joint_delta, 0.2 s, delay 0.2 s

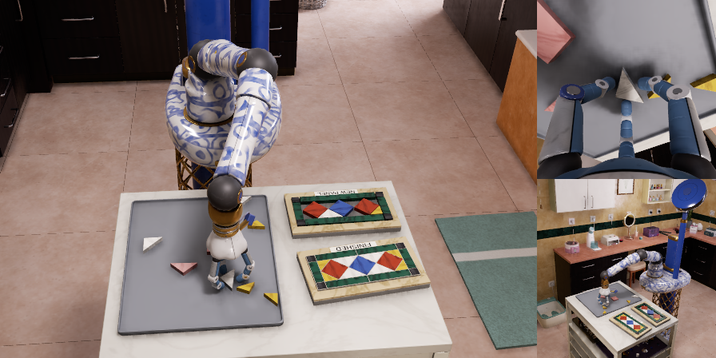R joints -26 63 -42 74 44 59 -44, 631 33 841, 0 0 -100, 93 37 0, 38, tips 0 -27 147, 23 14 147, -23 13 147. Torso joints 548. Base. Camera 1767 33 2001, -79 6 -61, 7 100 1

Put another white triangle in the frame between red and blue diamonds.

R500500500500500499500489t500506500i496497500m505497500 B500500500
